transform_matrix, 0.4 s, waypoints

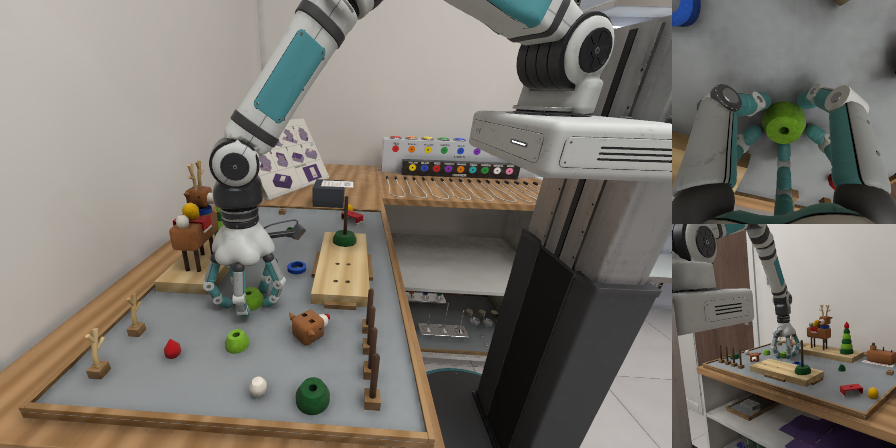R 624 206 897, 0 0 -100, 48 88 0, 58, tips 0 -37 147, 36 -11 146, 22 29 147, -22 30 146, -35 -11 146. Base. Camera 444 677 1249, 4 -92 -39, -100 -6 3
matrix: -0.878 0.478 0.000 0.624 0.478 0.878 -0.004 0.206 -0.001 -0.003 -1.000 0.897; gripper: 0.058; thumb: 0.000 -0.037 0.147; index: 0.036 -0.011 0.146; middle: 0.022 0.029 0.147; ring: -0.022 0.030 0.146; little: -0.035 -0.011 0.146
base: 0.000 0.000 0.000

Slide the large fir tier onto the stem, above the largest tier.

matrix: -0.878 0.479 0.000 0.623 0.479 0.878 -0.004 0.206 -0.002 -0.004 -1.000 0.896; gripper: 0.034; thumb: 0.000 -0.028 0.146; index: 0.029 -0.010 0.146; middle: 0.017 0.024 0.147; ring: -0.019 0.025 0.147; little: -0.029 -0.010 0.146
